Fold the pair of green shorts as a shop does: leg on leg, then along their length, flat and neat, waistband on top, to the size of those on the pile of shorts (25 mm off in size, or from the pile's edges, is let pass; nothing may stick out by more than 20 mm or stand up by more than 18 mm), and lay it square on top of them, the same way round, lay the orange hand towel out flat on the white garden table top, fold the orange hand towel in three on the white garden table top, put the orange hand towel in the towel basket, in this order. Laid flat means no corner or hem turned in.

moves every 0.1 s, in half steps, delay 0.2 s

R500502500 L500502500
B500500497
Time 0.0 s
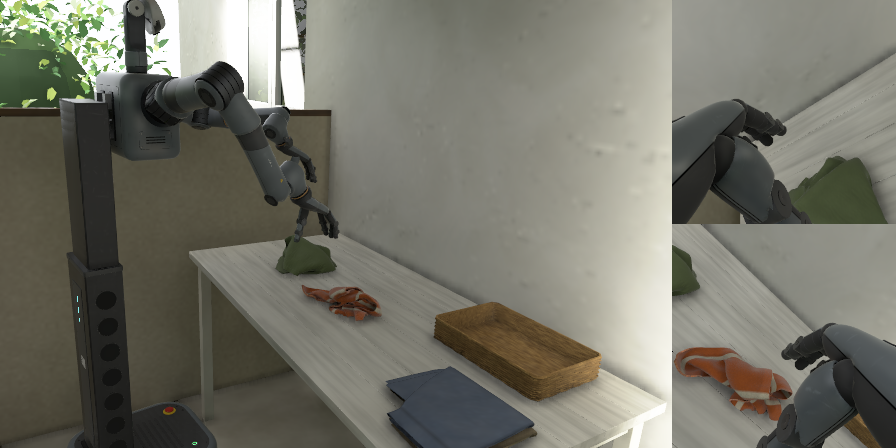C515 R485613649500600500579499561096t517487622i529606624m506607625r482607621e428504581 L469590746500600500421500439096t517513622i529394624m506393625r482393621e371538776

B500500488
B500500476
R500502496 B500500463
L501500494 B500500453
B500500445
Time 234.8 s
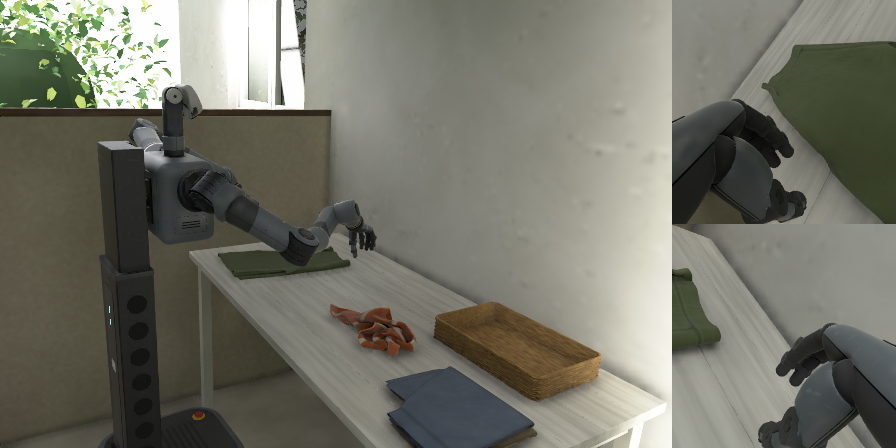C515 R526649728508599514551484584051t517513623i527581625m506581624r484581621e476613618 L415649803499600500400499500034t517478624i526428624m506428625r485428621e316558782

R492506547498504502500 L568502496502498498500t502476494i499514497m500508498
R495508549498504502500 L570502497502498498500t500499500i500501500m500502500r500501500
R494510547498504500500 L572504495500496500500t500494499i500503500m500503500
R492512545498504500500 L572506495t499512503i500494502m500498501
R492510543498504502500 L574504493500498498500
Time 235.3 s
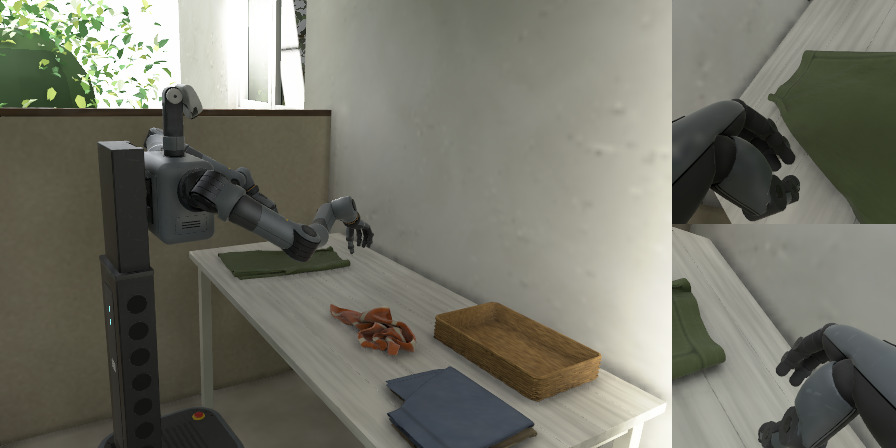C515 R524650741507599512554487583051t517513623i527581625m506581624r484581621e476614631 L433649802500600500400500497013t518464620i525437623m506433623r485431621e327567790

R492512543498504502500 L573504491500496498500
R492514541498504500500 L573506491i500499500e561524510
R492514541498504500500e494494545 L574506493502496500500
R492516539496504502500 L573506491
R491516537 L573506489502496498500
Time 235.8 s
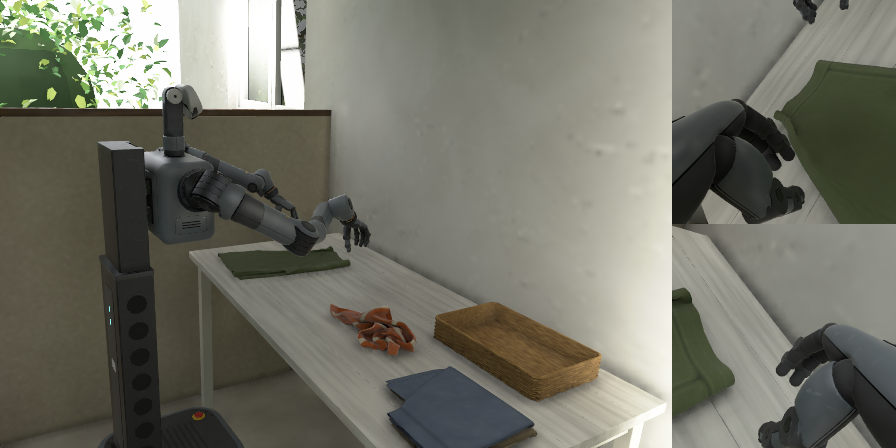C515 R522653753506599509557489581051t517513623i527581625m506581624r484581621e475615644 L453650801500600499400500494028t517475623i526431625m506431624r485431621e344576794

R491520531498504500500 L577510487
R493518529498504500500 L581514484500498498500
R492518527498504502500 L587518482500496496500
R492520523498504502500 L585524482502496496500
R490520521498504502500 L577528483
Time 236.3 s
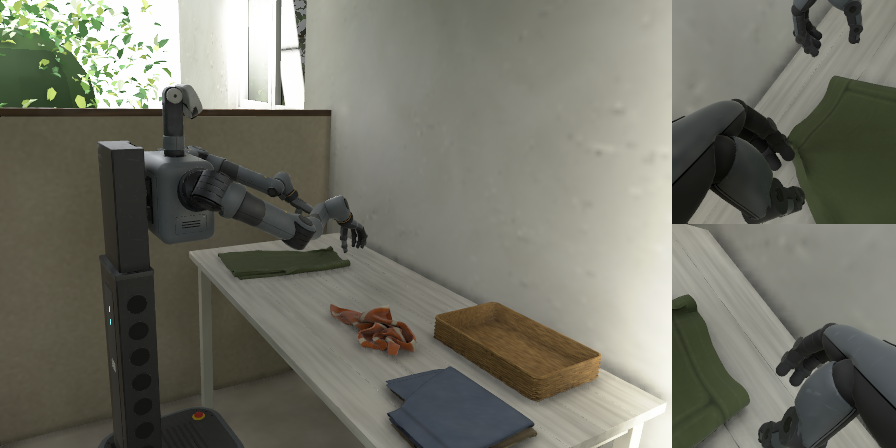C515 R519658763505600506560492579051t517513623i527581625m506581624r484581621e472613655 L475652798500600500400500491028t517476623i526431625m506431624r485431621e363583794

R490520519498504500500 L567530484502496498500
R492526517498504500500 L551534487502496496500
R493532513498504500500 L535536491
R493534511498504500500 L520540496500498498500
R493536511500504500500 L508544499500498498500
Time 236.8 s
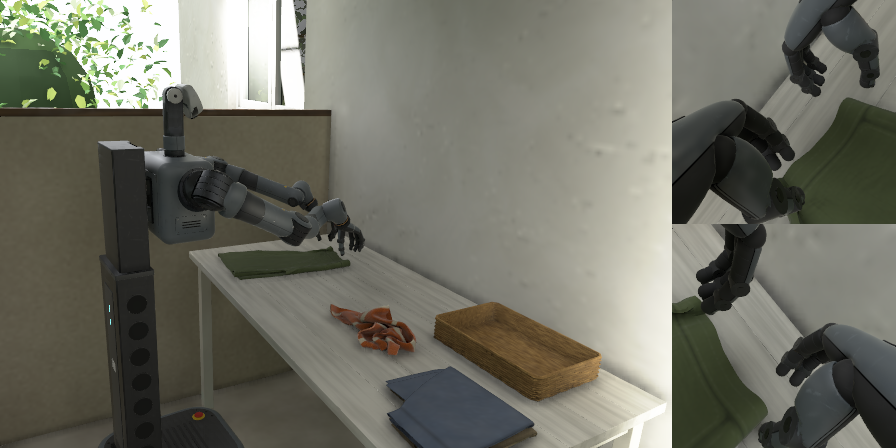C515 R517663768503600504563495577051t517513623i527581625m506581624r484581621e468613663 L495660793502600500401502488028t517476623i526431625m506431624r485431621e382591787

R495536511500504500500 L500552500
R495532509 L498552500
R496520504 L500536500
hold
L500502498
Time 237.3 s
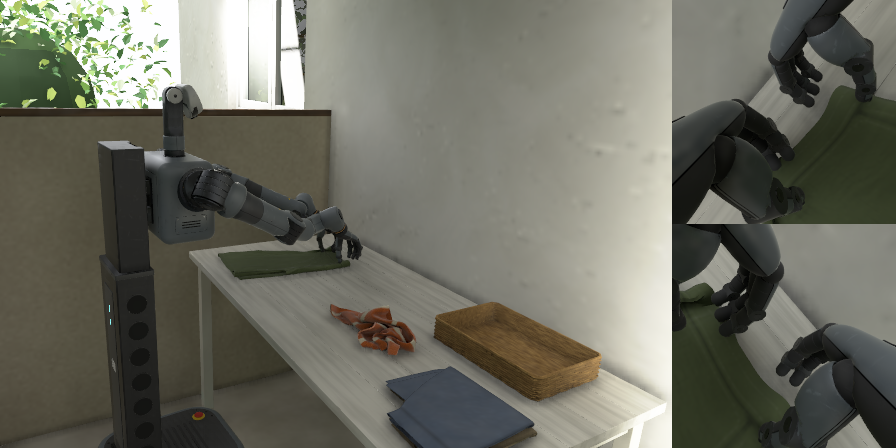C515 R515673771503600503566496575051t517513623i527581625m506581624r484581621e463614669 L498672793503600500401503487028t517476623i526431625m506431624r485431621e386598783

hold
hold
hold
hold
R500502498
hold
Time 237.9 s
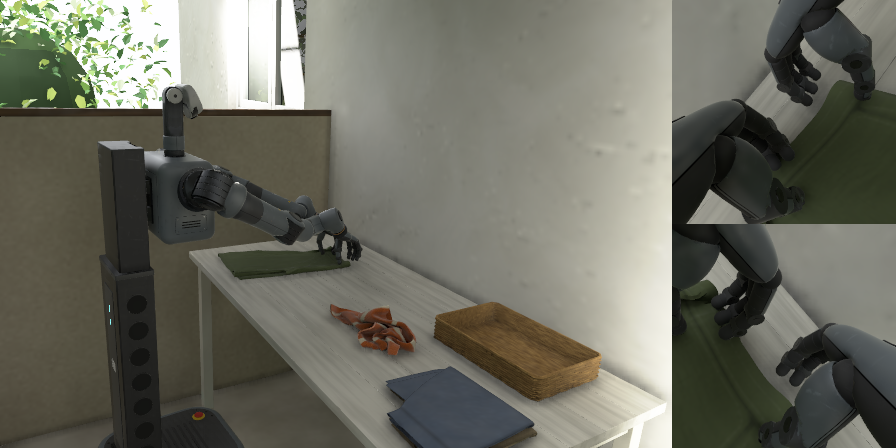C515 R515673771503600503566496575051t517513623i527581625m506581624r484581621e463615669 L498673793503600500401503487028t517476623i526431625m506431624r485431621e387599782

hold
hold
R500504500
R500506500
R500506500
R500508500
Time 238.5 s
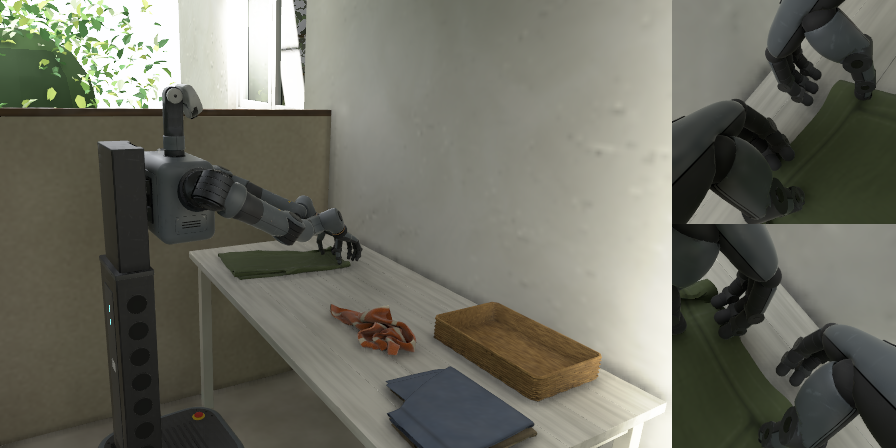C515 R515674771503600503566496575051t517513623i527581625m506581624r484581621e463615669 L498673793503600500401503487028t517476623i526431625m506431624r485431621e387599782

R498508500
R498508500
R500508500t500499500
R502508500
R500508500
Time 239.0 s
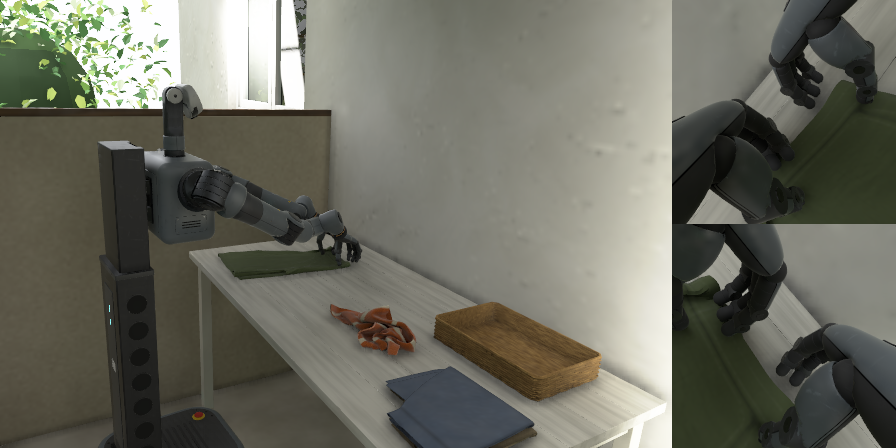C515 R515675771503600503566496575051t517513623i527581625m506581624r484581621e462615669 L498673793503600500401503487028t517476623i526431625m506431624r485431621e387599782

R500508500
hold
R500508498
Rt501500500
hold
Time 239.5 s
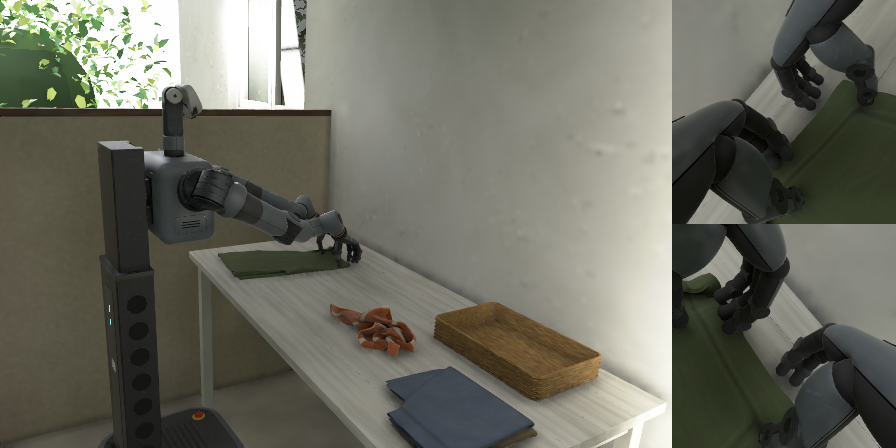C515 R515676771503600503566496575051t516513623i527581625m506581624r484581621e462615670 L498673793503600500401503487028t517476623i526431625m506431624r485431621e387599782

Rt501499501 L502502500
hold
Rt501499501
hold
R500510500 L500504502
hold
L500506500
hold
Rt502498499 L502506500
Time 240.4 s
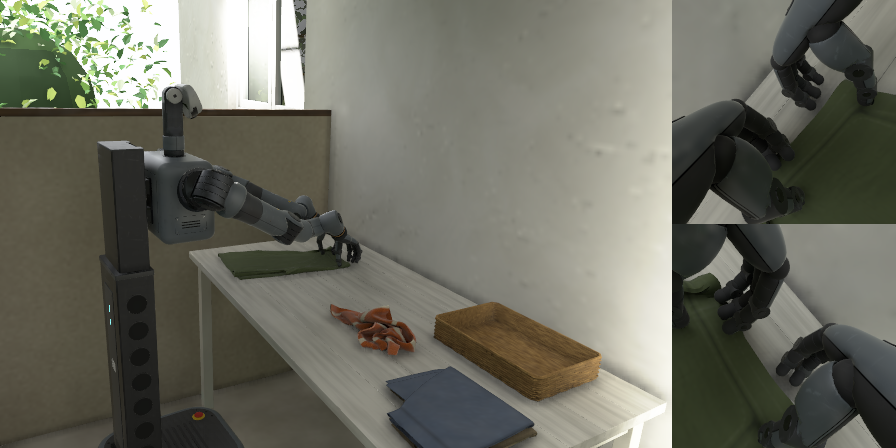C515 R515676771503600502566496575051t516513624i527581625m506581624r484581621e462615670 L498673793503600500401503487028t517476623i526431625m506431624r485431621e387599782

hold
L500506500
hold
L500504502
L500504502
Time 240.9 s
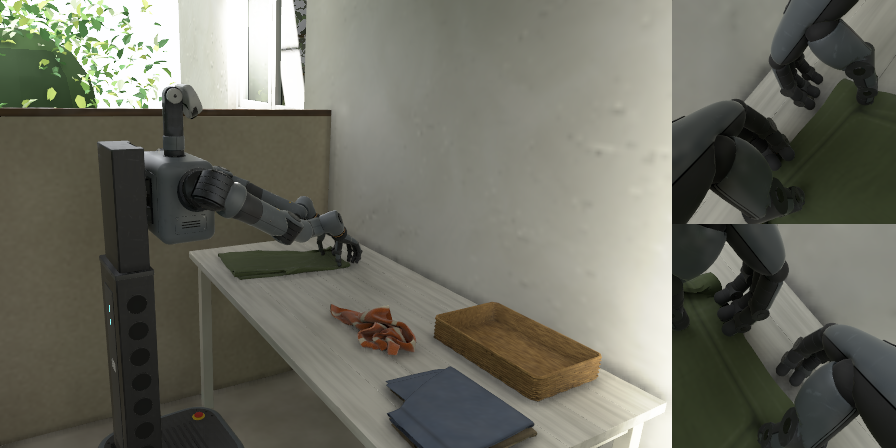C515 R515676771503600502566497575052t517512623i527581625m506581624r484581621e462615670 L498674793503600500401503487028t517476623i526431625m506431624r485431621e387600782

R500510500t501499501
L500506502
L497506508
L495506513
L495504515
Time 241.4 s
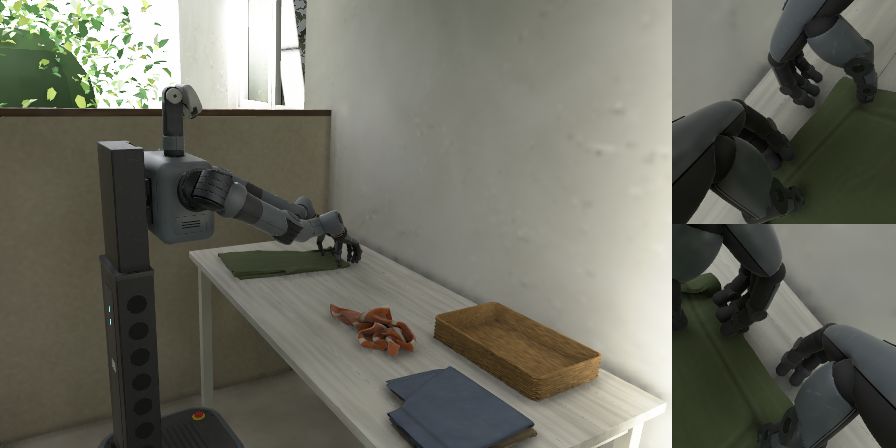C515 R515676771503600503566496575052t517512623i527581625m506581624r484581621e462615670 L498675793503600500401503487028t517476623i526431625m506431624r485431621e387600782

Rt501500500 L495506515
L493506515
L493506515
L495504515
L495504513
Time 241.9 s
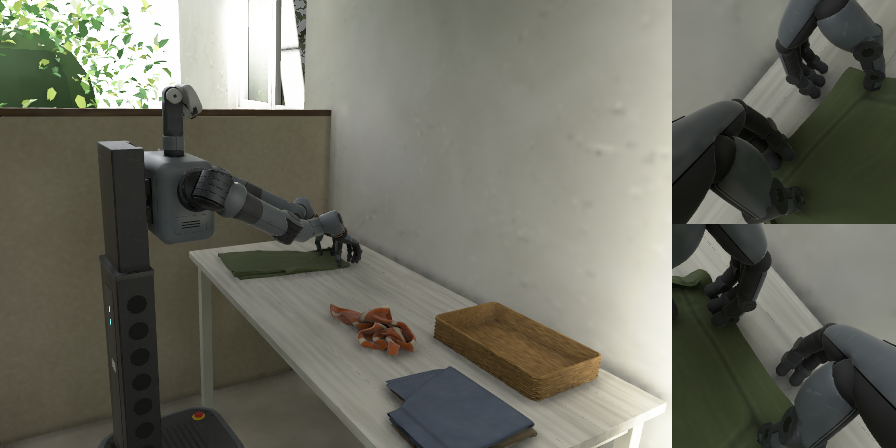C515 R515676771502600502566497575052t517512623i527581625m506581624r484581621e462615670 L496675797503600500401503487028t517476623i526431625m506431624r485431621e386600782

L495506513m500500501
Rt501500501 L495506515
L493504515
L493504515
L495506515
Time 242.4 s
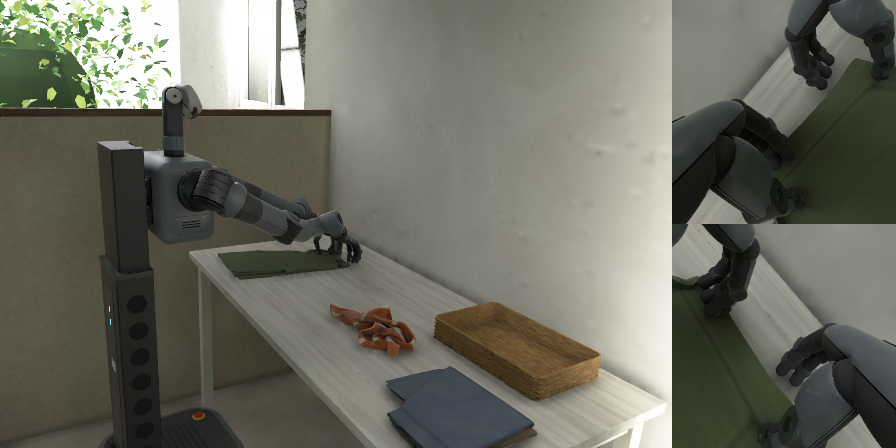C515 R515676771503600502566496575051t517513624i527581625m506581624r484581621e462615670 L494676800504600500401504487028t517476623i526431624m506431625r485431621e385600783

Rt501499500 L495506515m500501500
L495504515
R500510498 L495504515m500500499
L495506515
Rt501499500 L495506511
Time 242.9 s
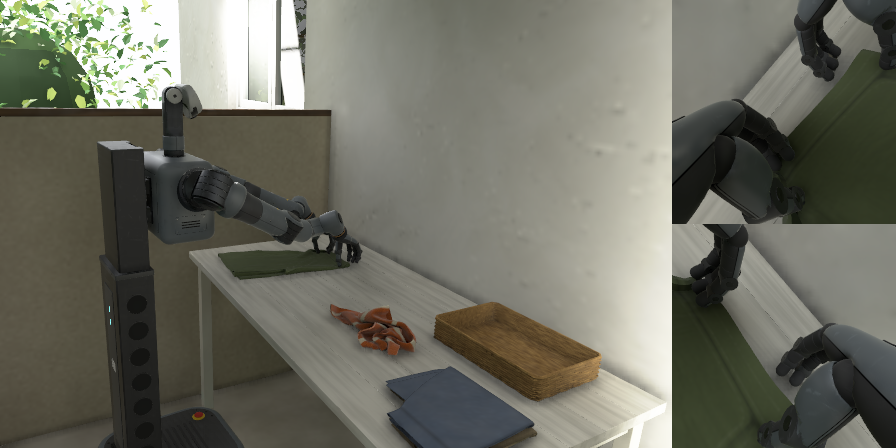C515 R515676771502600502566497575051t517513624i527581625m506581624r484581621e462615670 L492676804504600500401504487028t517476623i526431624m506431625r485431621e384600784

hold
Lt499500500
Li500500501
Lt499500501
L500496500t499507501i501493501m500493501r499494500
L500482500t499515500i501485499m500486500r499488500
Rt501498499 L502468502t499516499i502484499m500488500
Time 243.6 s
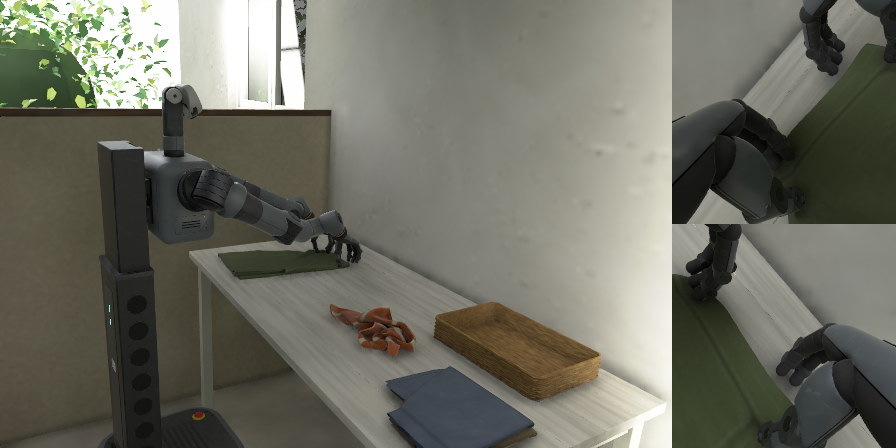C515 R515676771503600503566496575051t517513624i527581625m506581624r484581621e462615670 L491676805503600500401503487028t517475624i526431625m506430624r485431621e384600784

L502462504500498500500t500510499i501492499m500494500
L500462504500494500500t500502500i500500499
L499462508500492500500t501498500i500503500m500501500
Rt500499501 L499464512500494500500
R500510500 L498468516500494500500
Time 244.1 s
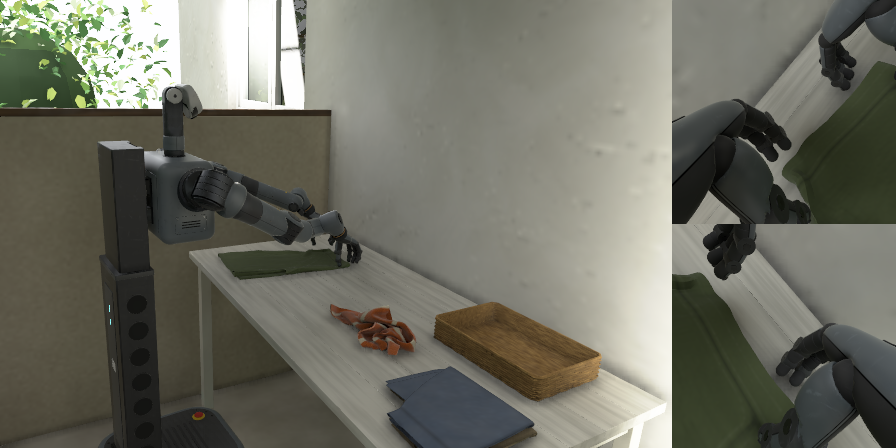C515 R515676771503600502566496575052t517512623i527581625m506581624r484581621e462615670 L491666806503600501401504484055t516490623i527417624m506418625r484419621e381596786

L499478512t500499500
L501490506500498500500
hold
hold
Rt501499501
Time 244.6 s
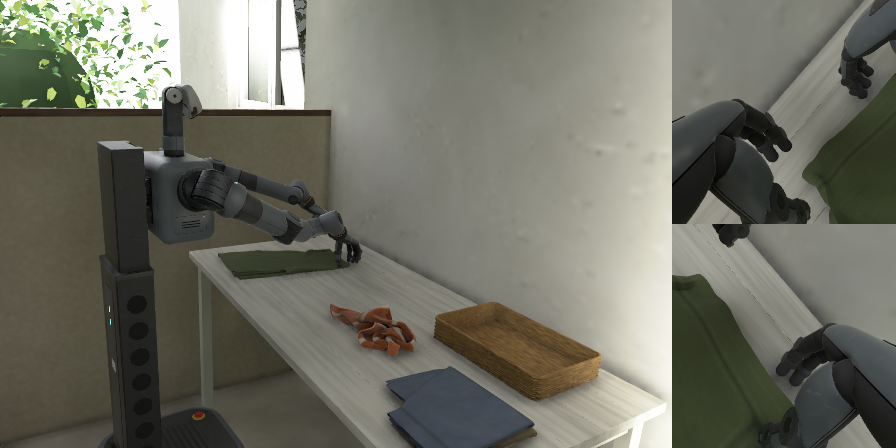C515 R515676771503600503566496575052t516512623i527581625m506581624r484581621e462615670 L491660809504600501402504480053t517488623i527419625m506419625r484419621e379592788

hold
L502504502
L502506502
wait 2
R500510498t501499500
hold
R500506498t502499499 L491502493
R500496498 L472502479500498502500
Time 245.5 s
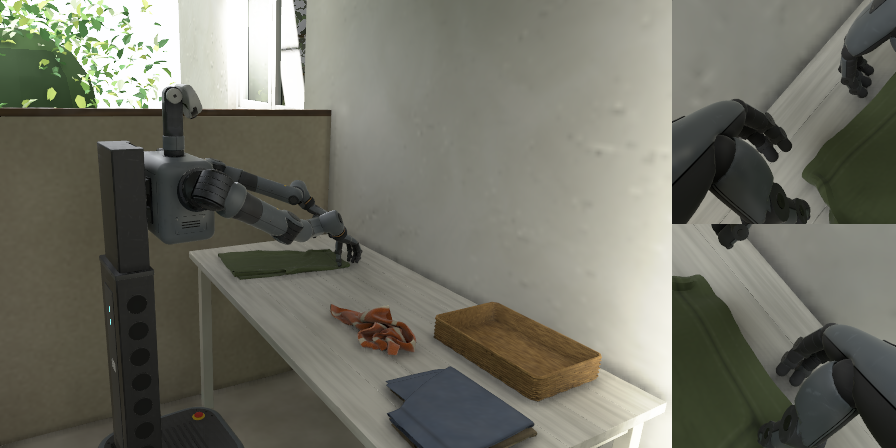C515 R515676771502600502566497575051t517513624i527581625m506581624r484581621e462615670 L491660809504600501402504480053t517488623i527419625m506419625r484419621e380593788

R500486498 L457502468e452492519
R500478500t500499500 L450502462500498500500e450490519
R500480500500502500500t499500500 L448502461500496500500
R498486500 L448504459498496502500
R498492500500502500500t499501500 L446504457
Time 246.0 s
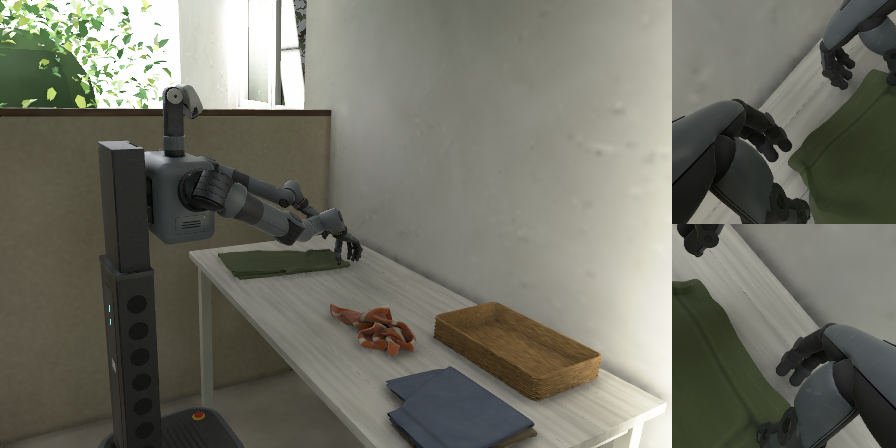C515 R515673771503600502566496575052t518512623i527581625m506581624r484581621e463615669 L483660803503600501402503479052t517488623i527419625m506419625r484419621e370591791

R494498503500504500500 L444504455498498502500
R486500503500506502500 L444504455500496502500
R478502504500506502500 L443504453500496502500
R472502507498506500500 L443504453498498502500
R467502509498506500500 L443506453498496502500e458490502
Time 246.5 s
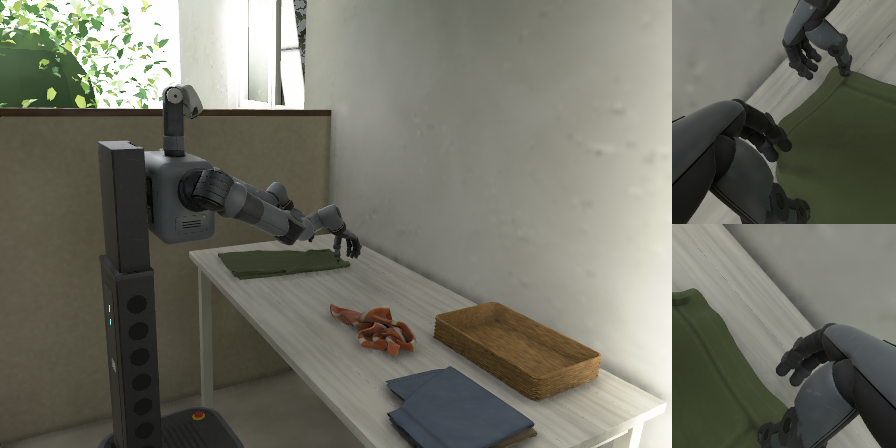C515 R514671772502600502569497573052t517512623i527581625m506581624r484581621e463615669 L468660790502600501403502475052t517488623i527419625m506419625r484419621e356591794

R465502507500506502500 L444506455
R465502507500508502500 L444506455498498502500
R467502507498508500500 L445506453498496502500
R467502507498506500500 L447506453
R472502507500506502500 L448508455500496502500
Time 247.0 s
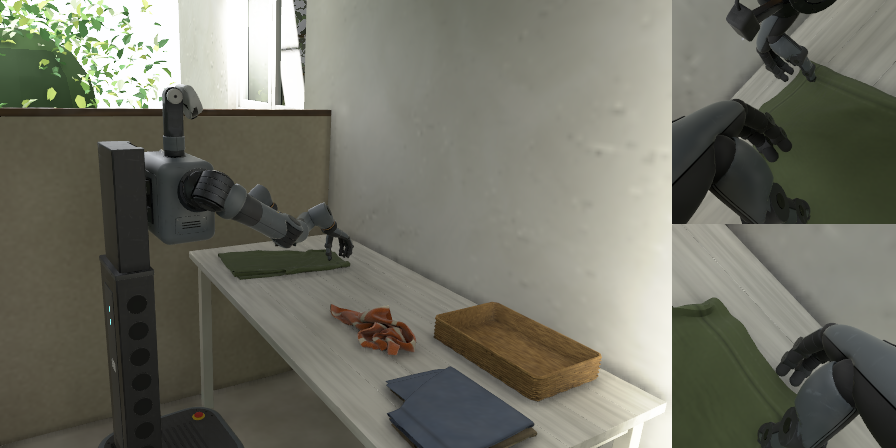C515 R505671774501600502573498568052t517512623i527581625m506581624r484581621e461617669 L452661778501600500404501473052t517488623i527419625m506419625r484419621e344589794

R480502506500506502500 L450510455
R488504503498504500500 L453514450498498502500
R494506501498504500500 L455522444498496500500e481512494
R498510500 L459530448500496500500e489520493
R500518500 L470536459
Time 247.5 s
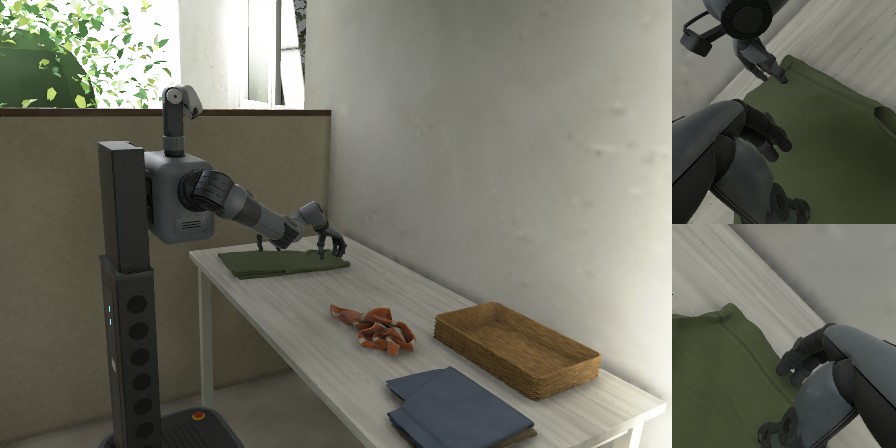C515 R498671775500600500577500564052t517512623i527581625m506581624r484581621e459619671 L438663764500600500405500469052t517488623i527419625m506419625r484419621e335590792

R500524500 L481542474500498502500
R500526500 L493548489
R500520500 L500540498
L500520500
Rm500501500
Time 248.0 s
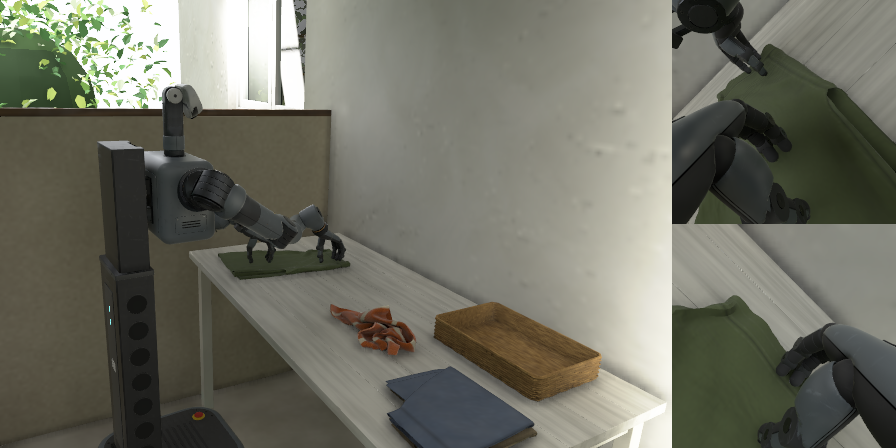C515 R498675775500600500578500563052t517512623i527581625m506581624r484581621e457619672 L431673755500600500406500467052t517488623i527419625m506419625r484419621e333597790

L500502500
hold
hold
Rm500501501
L500500502
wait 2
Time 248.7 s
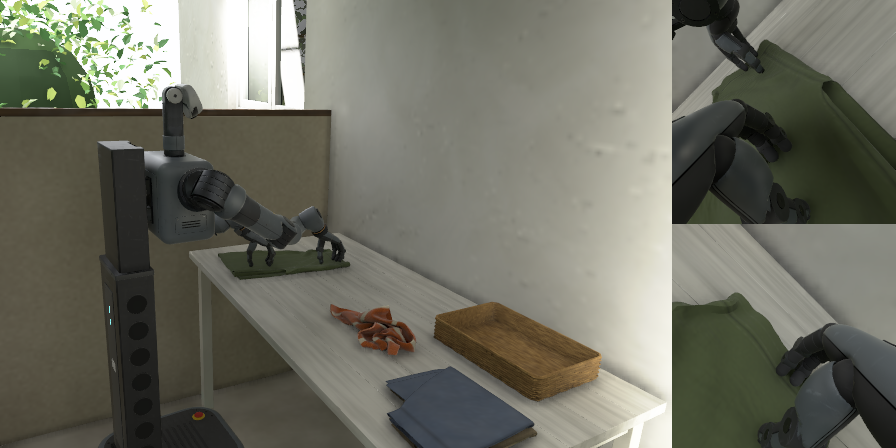C515 R498676775500600500578500563052t517512623i527581625m506581624r484581621e457619672 L431675755499600500406500467052t517488623i527419625m506419625r484419621e334599790

hold
R504504496 L502502496
R505504493 L503502494
R505504491m500501500 L505502491
R507502491 L505502491
R509502489i500499500 L505502489
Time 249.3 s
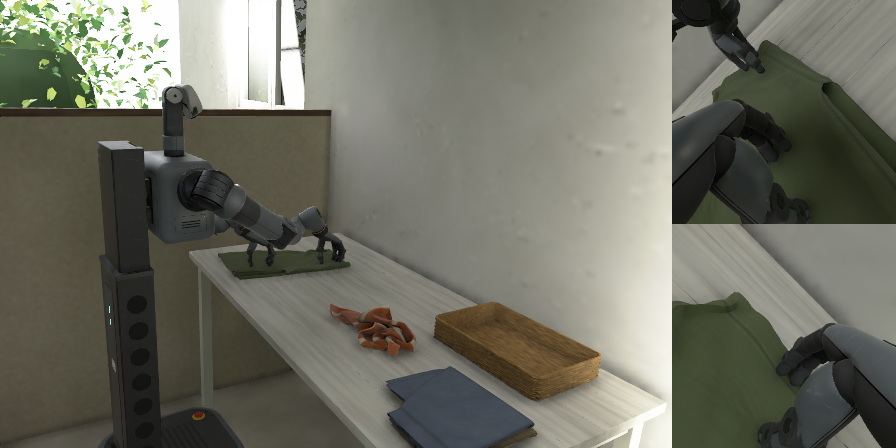C515 R498676775500600500577500563052t517512623i527581625m506581625r484581621e457619671 L431675754500600500406500467052t517488623i527419625m506419625r484419621e334599790

R509502487 L505502489
R507502487 L505502489
R505502489 L505502489
R505502491 L507502489
R507502491 L505502491
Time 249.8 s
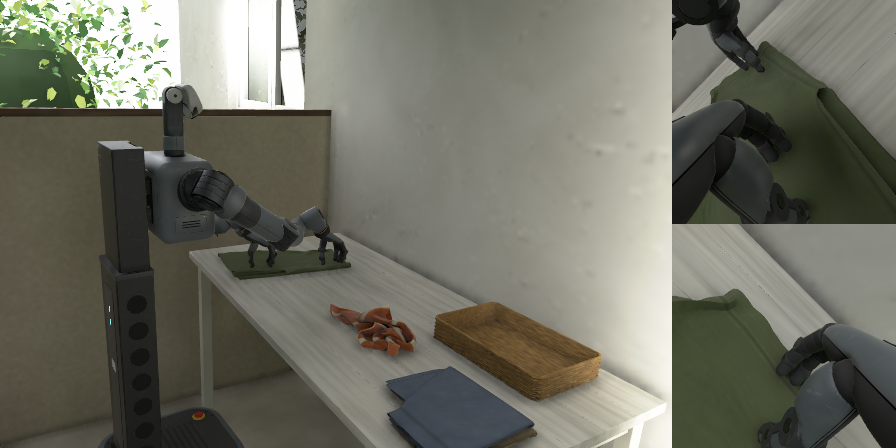C515 R500676772500600500578500563052t517512623i527581625m506582625r484581621e459620668 L433675752499600500406500467052t517488623i527419625m506419625r484419621e336601790

R507502491 L503504494
R503500492 L503502492
hold
R500502500
Rm500499500
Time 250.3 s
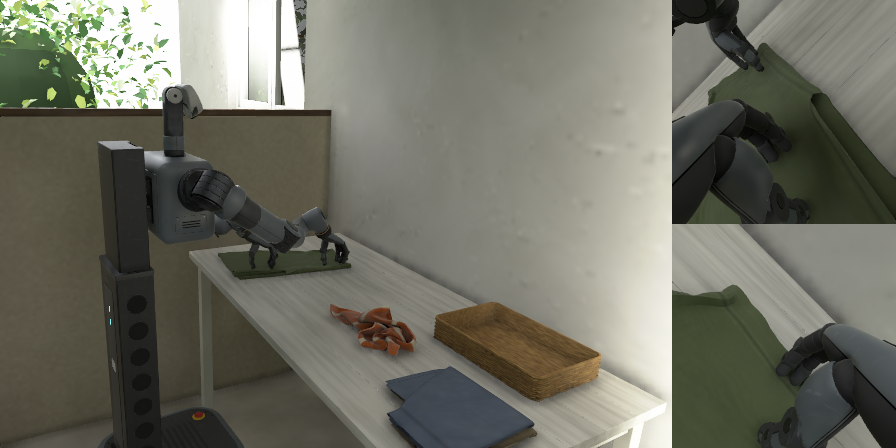C515 R502675770500600500577500563052t517512623i527580625m506582625r484581621e460621666 L434675749499600500406500467052t517488623i527419625m506419625r484419621e338604789

hold
Rt500498501i500503500m500501500r500502500 L500498502t500502500i500498500m500498500r500498500
R500494500m500502500 L498476504
R500484500t500498500i500503500 L496456504
R500480500e512492495 L496458504e495466511
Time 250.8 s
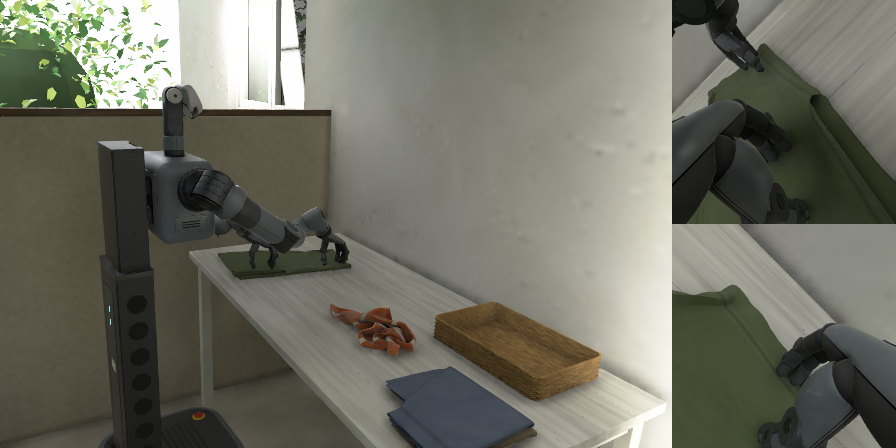C515 R502675770500600500578500563052t517512623i527581625m506581625r484582621e460621666 L434675749499600500406500467053t517488623i527418625m506419625r484419621e338603789

R500480500 L500472504500502500500
R500480500 L509484507500504498500
R500484500 L515492513500506498500
R500488500 L526494522500506500500
R502492500 L535494527500506500500
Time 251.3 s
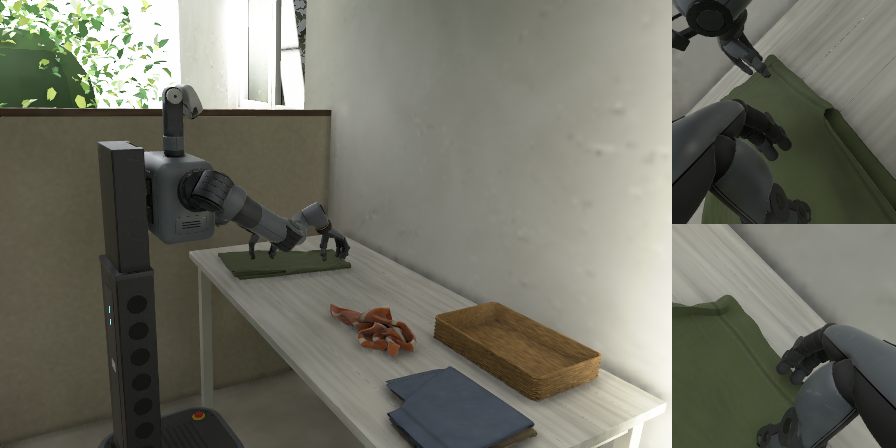C515 R502670770500600500578500563056t517510623i527583625m506583625r484583621e462620665 L434666751500600500405500468056t517490623i527417625m506417625r484417621e337597791

R506496497500498500500 L545494534500508498500
R512500497 L552496541500508498500
R518502496502498500500 L561496547500506498500
R524500496502496498500 L567496550500506498500e543490506
R530500495 L573496553502506498500
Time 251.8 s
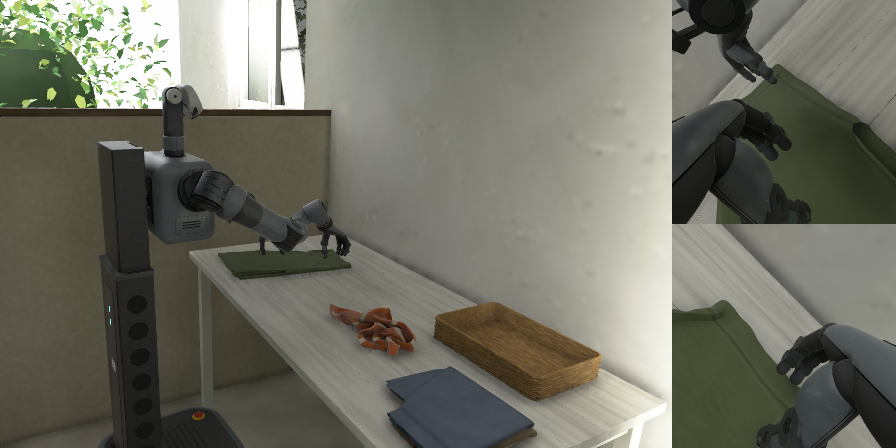C515 R503668770500600500577500564056t517510623i527583625m506583625r484583621e463619665 L445664759501600500403501475056t517490623i527417625m506417625r484417621e341594792

R532500495502496500500 L576498557502508498500
R532500495 L578498561500508498500
R532500495500498498500 L580498561500506498500
R530500495500496498500 L580498559502506498500
R526502496 L576500557502506498500
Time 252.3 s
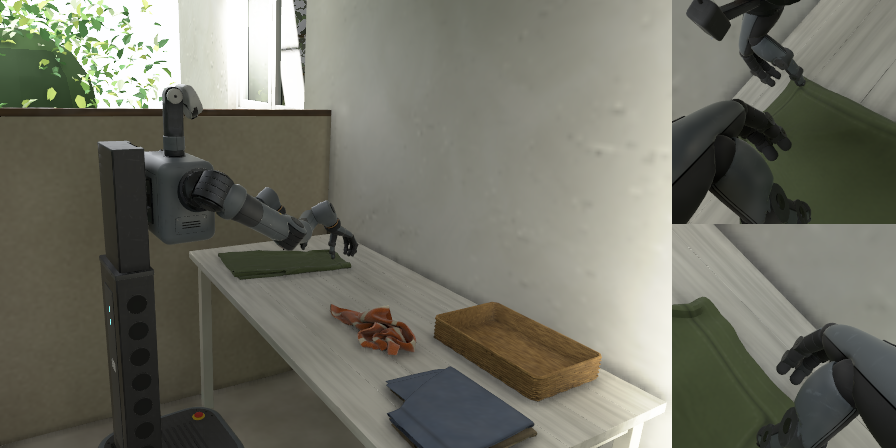C515 R511667768501600502575498566056t517510623i527583625m506583625r484583621e464617665 L465663775502600500402502481056t517490623i527417625m506417625r484417621e355593793

R520500496502498498500 L574500555502506498500
R514502499502498498500 L567500552502508498500e565490486
R508508497 L561502547500506498500
R502512500500498500500 L558502541500504498500
R498518500 L559512533
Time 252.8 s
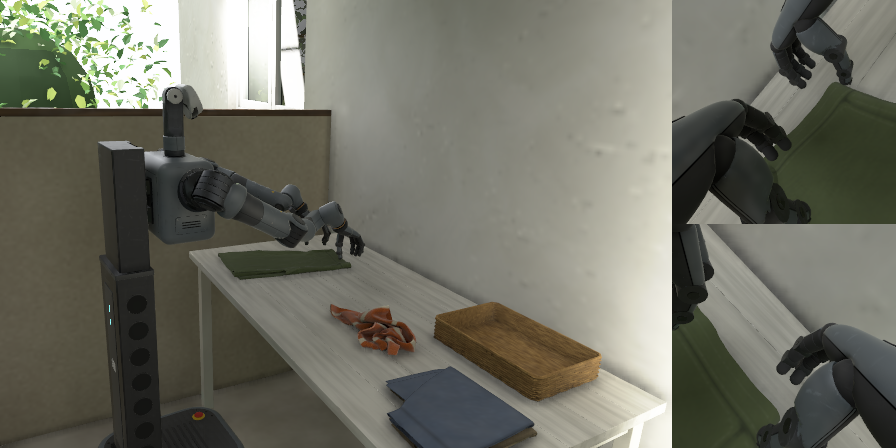C515 R517667768502600502573497568056t517510623i527583625m506583625r484583621e465615665 L486662791503600500401503488056t517490623i527417625m506417625r484417621e373592790

R498522500 L563522524
R500522500 L554530515502500500500
R500520498 L537538509
R498518500 L518546504
R498516500 L502548502
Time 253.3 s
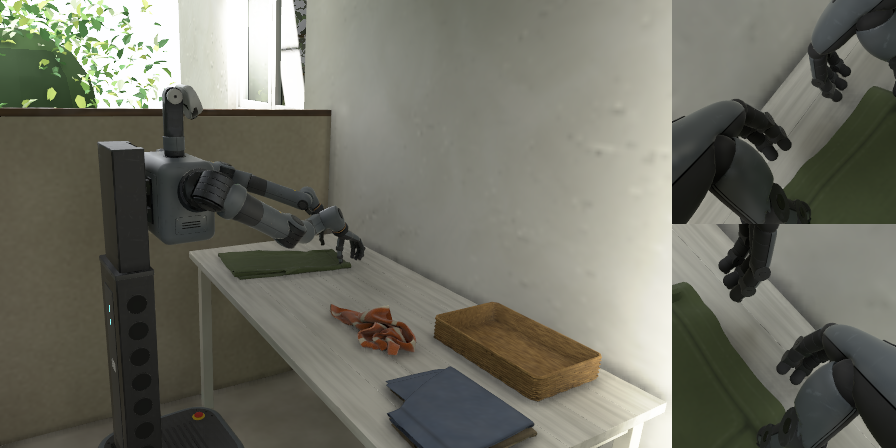C515 R517672768502600502573497569056t517510623i527583625m506583625r484583621e464616666 L502666799503600499401503490056t517490623i527417625m506417625r484417621e391595781

L498532500
hold
hold
hold
hold
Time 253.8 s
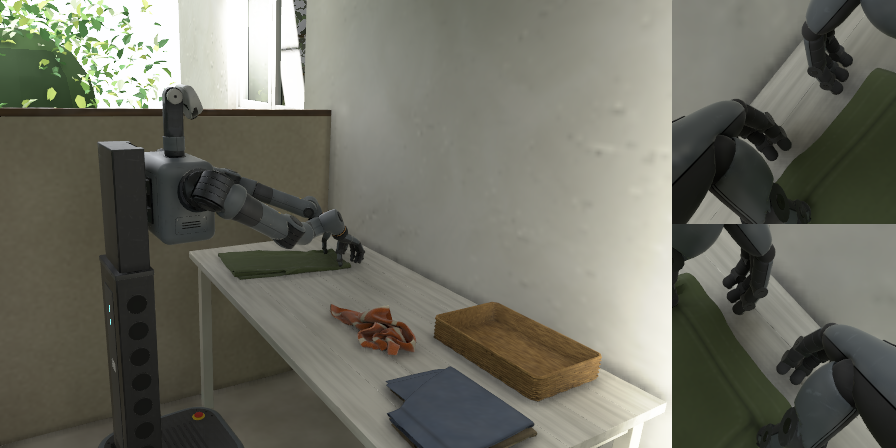C515 R517674768502600502573497569056t517510623i527583625m506583625r484583621e463617667 L504675800503600500401503490056t517490623i527417625m506417625r484417621e396600776

R502504500496500504500 L500504502501500506500
R504506502493500509500 L502506502499500512500
R504506502491500509500 L504506500499500514500
R502506500491500509500 L502506498499502512500
hold
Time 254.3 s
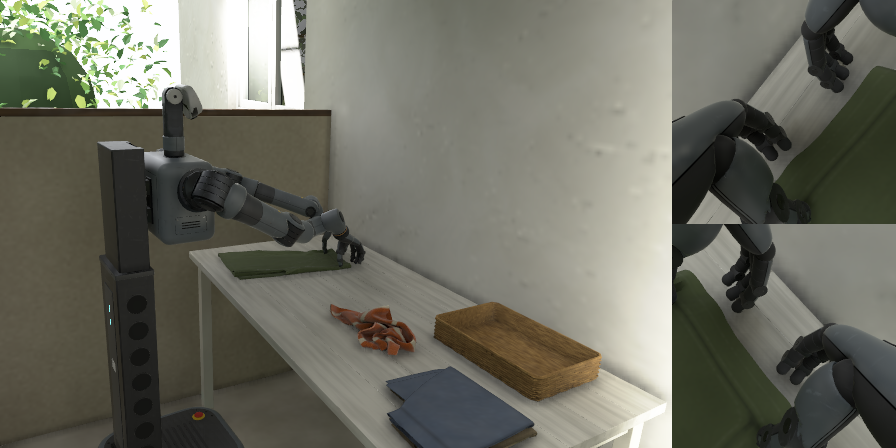C515 R518675768499600500573501569056t517510623i527583625m506583625r484583621e463615669 L504675800499600500400499490056t517490623i527417625m506417625r484417621e399600773

L498502498500500502500
hold
R500502500 L500502500
hold
hold
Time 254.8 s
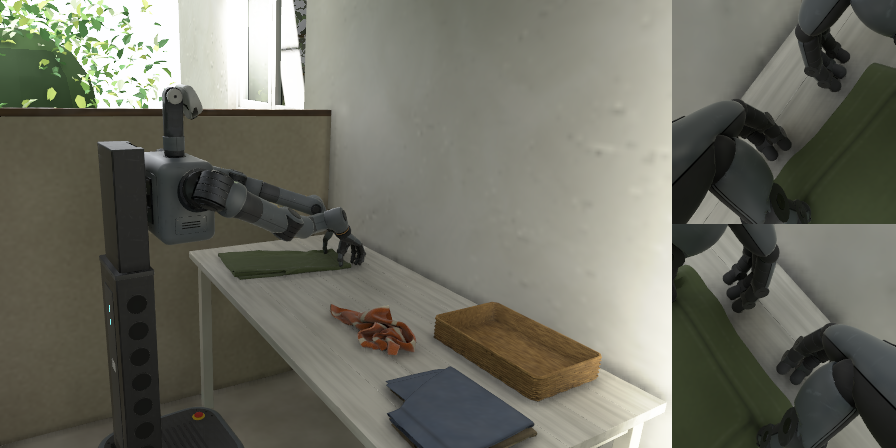C515 R517675767495600495572507569056t517510623i527583625m506583625r484583621e462613673 L504675799494600499401494491056t517490623i527417625m506417625r484417621e403600769

hold
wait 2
L500500498
hold
L498502500
hold
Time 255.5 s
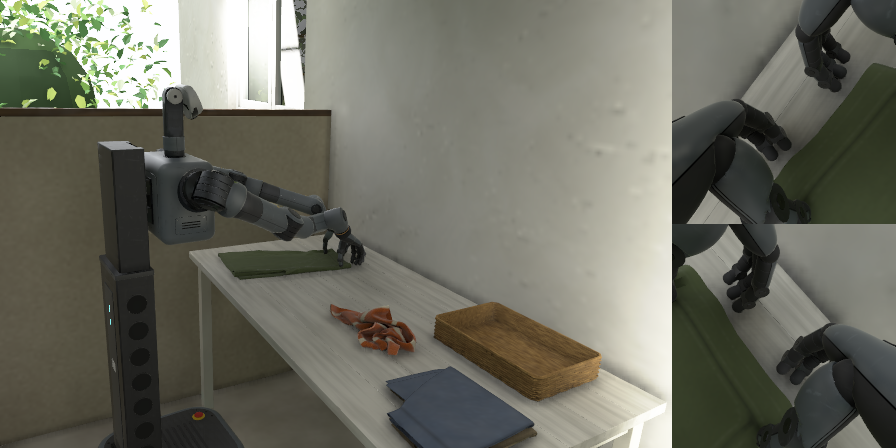C515 R518675767495600495572507569056t517510623i527583625m506583625r484583621e462613673 L504675799494600499401494491056t517490623i527417625m506417625r484417621e403600769

hold
R500504500 L500504500
R500506500 L500506500
R498508500 L500508498
R498508500 L500510498
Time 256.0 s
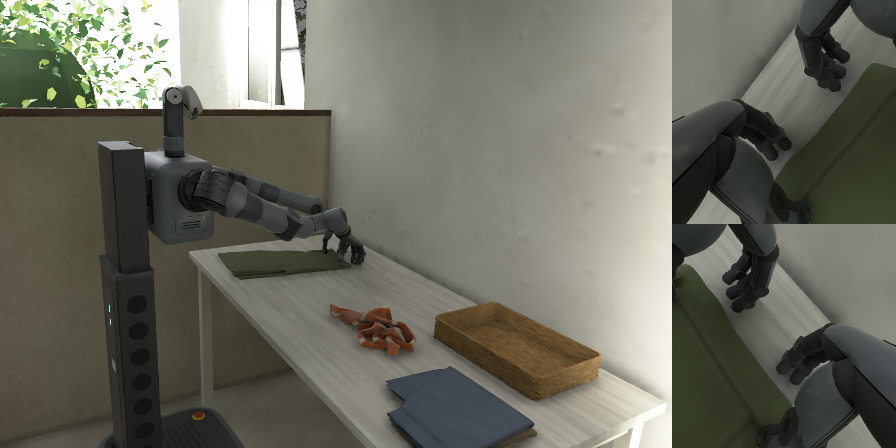C515 R518676767495600495572507569056t517510623i527583625m506583625r484583621e461613673 L504675799494600500401494491056t517490623i527417625m506417625r484417621e403600770

R500510500 L498510500
R500510500 L498510500
R498510498t500501500 L500510500
L500512500
R500512500i500499500
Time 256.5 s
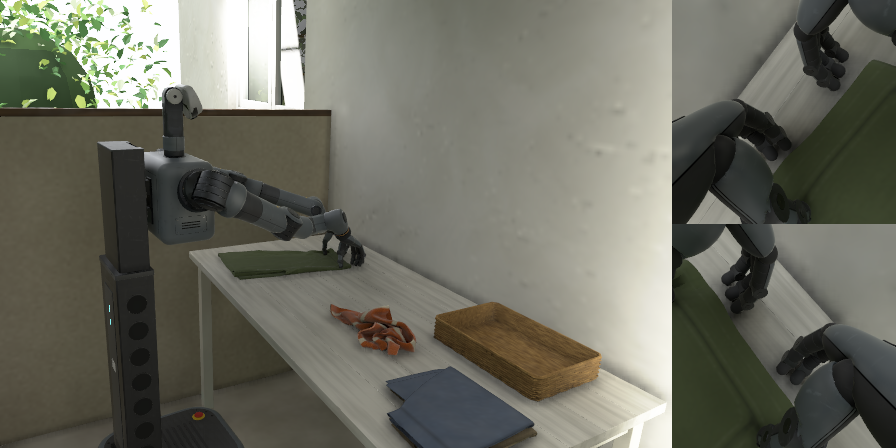C515 R518677768496600496572506569056t517510623i527583625m506583625r484583621e461613674 L504677799494600500401494491056t517490623i527417625m506417624r484417621e403601769

hold
hold
Rt500503500i500497500m500497500r500497500 Lt500496500i500503500m500502500r500503500
Rt500505500i500495500m500495500r500495500 Lt500494500i500505500m500505500r500505500
hold
Rt500505500i500495500m500495500r500495500 Lt500495500i500505500m500505500r500505500
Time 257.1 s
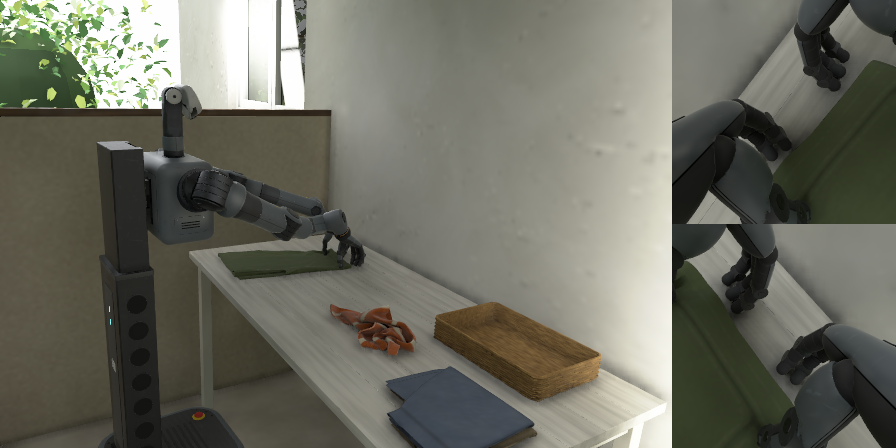C515 R518677768496600496572506569055t517511623i527583625m506582625r484582621e461613674 L504677799494600500401494491054t517489623i527418624m506418624r484419621e404601768

Rt500505500i500495500m500495500r500495500 Lt500495500i500505500m500505500r500505500
Ri500495500m500495500r500495500 Lm500505500r500505500
Rt500505500i500495500m500495500r500495500 Li500505500m500504500r500505500
Ri500495500m500495500r500495500 Lt501495500m500504500r500505500
Rt501505500i500495500m500495500r500495500 Li500505500m500504500r500505500
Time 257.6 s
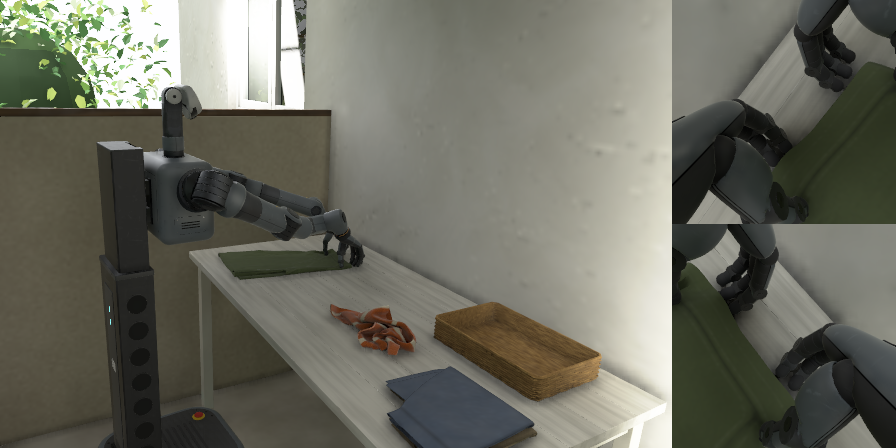C515 R517677768496600496572506569045t516514623i526579625m506574625r485574621e461613674 L504677799494600500401494490045t516485624i526421625m506426624r485426621e404601768

Rt501505500i500495500m500495500r500495500 Lt501495500i500505500m500504500r500505500
Rt501505500i500495500m500495500r500495500 Lt500495500m500504500r500505500
Rt500506500i500495500m500495500r500495500 Lt500494500i500505500m500504500r500505500
Ri500495500m500495500r500495500 L500512500i500505500m500504500r500505500
Rt500506500i500495500m500495500r500495500 Lt501493500i500505500m500504500r500505500
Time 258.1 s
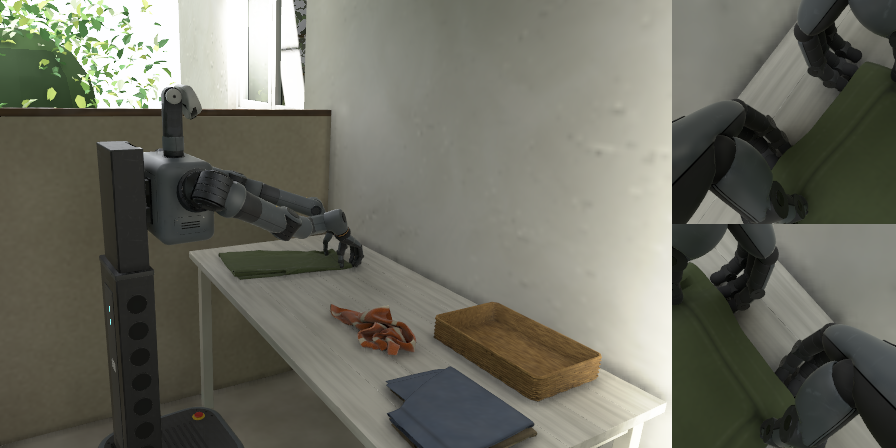C515 R517677767495600496572506569036t516517624i526573625m506566625r486566621e461613674 L504677799494600500401494490038t516483624i526426625m506432624r486434621e404601768

Rt501507500i500495500m500495500r500495500 Lt501493500i500505500m500504500r500506500
R502512500t501508500i499495500m500495500r500495500 Lt501498499i500505500m500504500r500506500
Rt501503500i499495500m500495500r500495500 Li500505500m500505500r501506500
R504514498i499494500m500495500r500495500 L504512500i499505500m500505500r501506500
Ri499494500m500495500r500495500 Lt501498500i499506500m500505500r501506500
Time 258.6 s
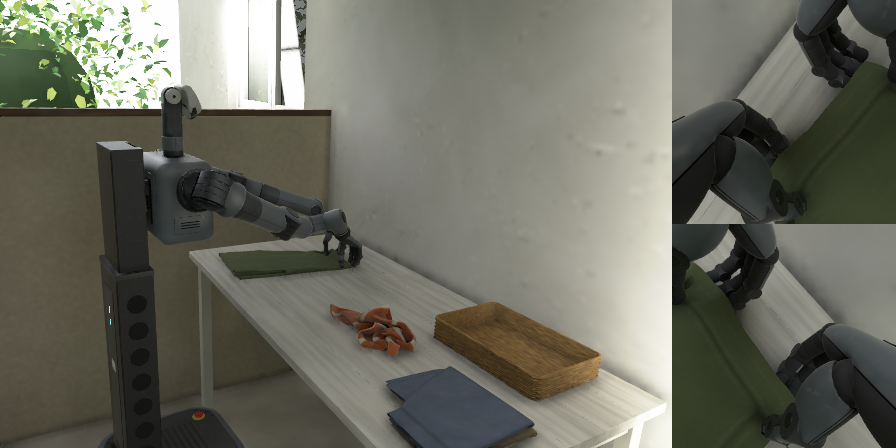C515 R517677767495600495572507569025t516520624i525566625m506559625r486559621e461613674 L504677799494600500401494490030t516482624i525432625m506438624r486442621e404601768

R502514500i499494500m500494500r500495500 L500512502i499506500m500505500r501506500
Ri499493499m500494499r500495500 L498514502i499507500m500505500r501506499
Ri499493499m500494499r500495500 Li499507499m500505500
R502512500i499493499m500495499r500495500 Li499507499m500506499
Rm500497500 Li499507499m500506499r500501500
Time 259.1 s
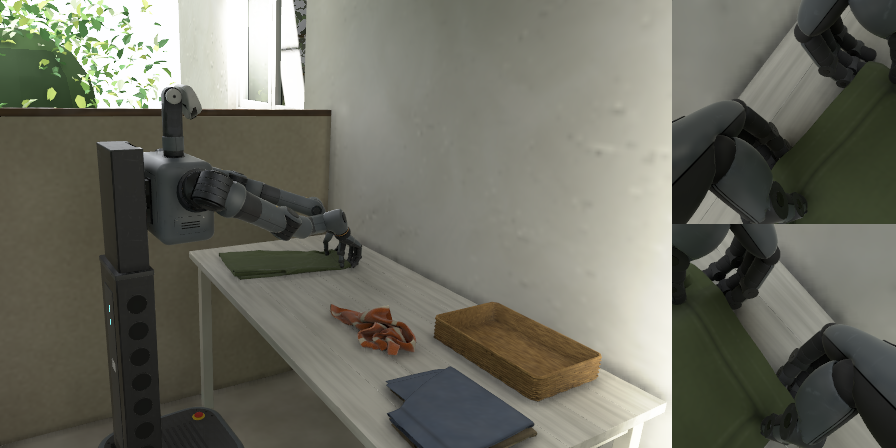C515 R517677767495600495572507569018t517519624i524557625m506551625r487551621e461613674 L504677799494600500401494491025t516483624i525439625m506445625r487451621e404601767

R502514500i499495500 L498512500m500506500
Ri500495499 Li499506500
Rt500506499 Li499506500
Rt501523496i499492497m500495498 Li499506499m500502499
Rt503536489i499485493m500491495 L500514502t501486499i499506498m500504498
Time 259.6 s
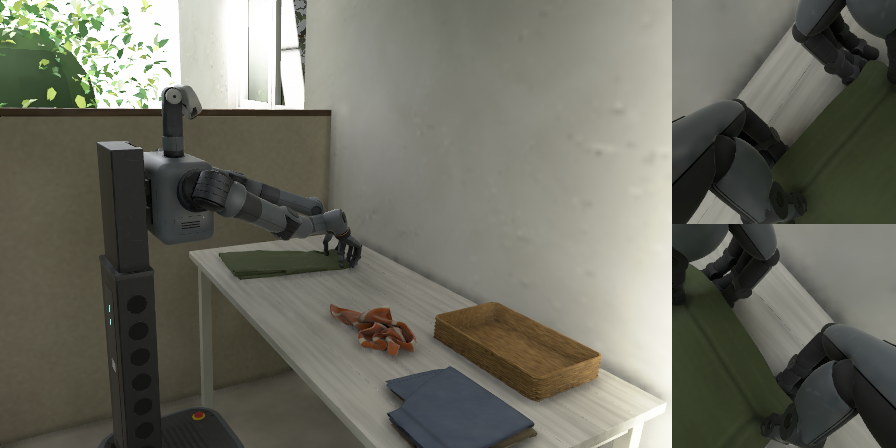C515 R517677768495600495572507569014t517519624i524551625m506548625r487547621e460612674 L504677799494600500401494491017t516482624i524446625m506451626r487453621e404601768

Rt505544482i498480489m500489493 Lt503471494i499513494m500508496
R504514498t505539483i498480490 Lt505459486i498520490m500511493
Rm500491494 Lt505457483i498520490m500513492
Rt505537483i498479489
R506514497t505538482i498478488 L502514502i498519490
